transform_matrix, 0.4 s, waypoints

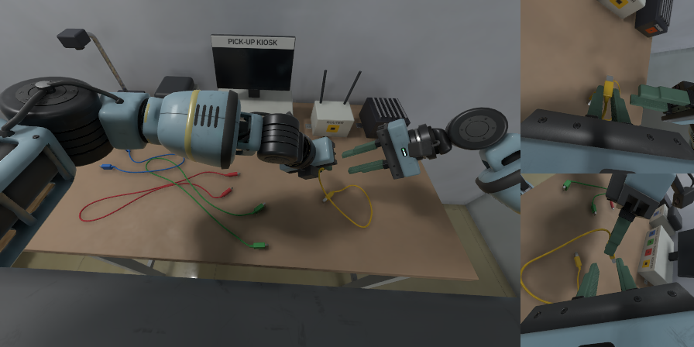R 500 -195 132, 13 75 -65, 58 48 66, 32. L 502 -137 106, 31 -59 -74, -15 -80 58, 15. Base. Head 3 55. Camera 187 4 517, 57 3 -82, 5 -100 0
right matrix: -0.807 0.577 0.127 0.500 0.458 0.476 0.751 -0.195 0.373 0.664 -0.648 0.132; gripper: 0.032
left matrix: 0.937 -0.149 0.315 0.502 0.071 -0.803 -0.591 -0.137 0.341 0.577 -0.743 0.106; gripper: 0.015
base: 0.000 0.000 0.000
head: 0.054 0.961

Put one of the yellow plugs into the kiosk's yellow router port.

right matrix: -0.807 0.577 0.126 0.499 0.458 0.476 0.751 -0.197 0.374 0.664 -0.648 0.134
left matrix: 0.801 -0.120 0.587 0.579 0.061 -0.958 -0.279 -0.083 0.596 0.259 -0.760 0.077; gripper: 0.000
